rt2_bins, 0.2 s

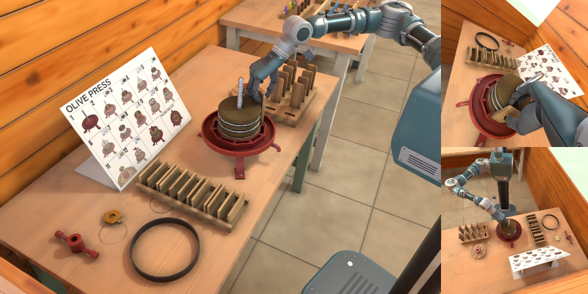R 539 55 199, 2 0 -100, 33 94 1, 22, tips 15 28 124, 24 66 125, 6 65 125, -10 40 63, -21 40 58. Base. Camera -67 821 838, 54 -52 -67, -69 -73 1

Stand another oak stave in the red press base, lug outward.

0 130 123 143 128 129 132 195 128 127 128 128 128 128 128 129 128 128 128 129 128 128 128 128 128 128
